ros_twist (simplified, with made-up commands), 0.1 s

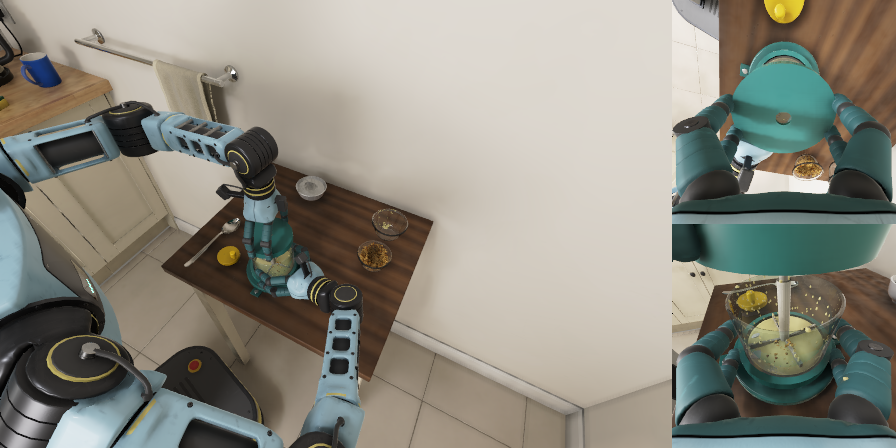R 427 -111 41, -1 95 -30, 100 1 0, 89, tips 18 -51 131, 19 54 132, -19 58 131, -19 -57 132. L 429 -91 137, 0 -1 -100, 86 51 0, 94, tips 20 54 131, 19 -56 131, -19 -54 132, -19 54 132. Base. Camera 190 -484 679, 51 42 -75, 67 -74 3

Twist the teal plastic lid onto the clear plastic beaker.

right_twist: {linear: {x: 0.000, y: 0.000, z: 0.000}, angular: {x: 0.00, y: 0.00, z: 0.00}}
right_gripper: {position: 0.075}
right_thumb: {thumb_x: 0.000, thumb_y: 0.000, thumb_z: 0.000}
right_index: {index_x: 0.000, index_y: 0.000, index_z: 0.000}
right_middle: {middle_x: 0.000, middle_y: 0.000, middle_z: 0.000}
right_ring: {ring_x: 0.000, ring_y: 0.000, ring_z: 0.000}
left_twist: {linear: {x: 0.000, y: 0.000, z: 0.000}, angular: {x: 0.00, y: 0.00, z: 0.00}}
left_gripper: {position: 0.079}
left_thumb: {thumb_x: 0.000, thumb_y: 0.000, thumb_z: 0.000}
left_index: {index_x: 0.000, index_y: 0.000, index_z: 0.000}
left_middle: {middle_x: 0.000, middle_y: 0.000, middle_z: 0.000}
left_ring: {ring_x: 0.000, ring_y: 0.000, ring_z: 0.000}
cmd_vel: {linear: {x: 0.000, y: 0.000}, angular: {z: 0.00}}
